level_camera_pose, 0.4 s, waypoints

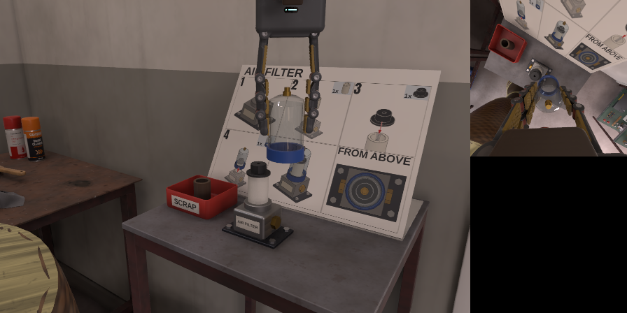R 76 103 537, 1 100 1, 100 -1 -5, 52. Camera 305, 0 29 96, 100 0 0
R519526384501600501600499495052

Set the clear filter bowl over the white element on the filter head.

R509531390500600500596500528043
